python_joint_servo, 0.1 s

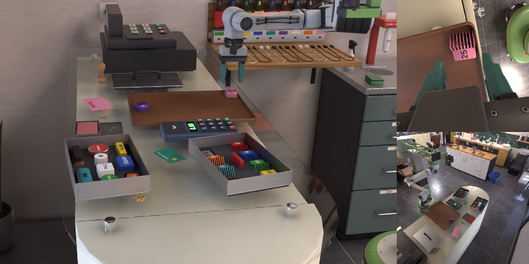R joints 112 78 -97 120 76 -90 103, 572 -399 1070, 0 0 -100, -100 7 0, 54. Torso joints 586. Base. Camera 1083 1466 1660, -19 -90 -38, -98 19 3
arm.servo_j([1.948, 1.357, -1.692, 2.087, 1.330, -1.572, 1.789])
arm.gripper.move(0.054)
torso.move(0.586)
base.move(0.000, 0.000, 0.000)

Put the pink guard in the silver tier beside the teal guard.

arm.servo_j([1.951, 1.355, -1.695, 2.081, 1.323, -1.575, 1.803])
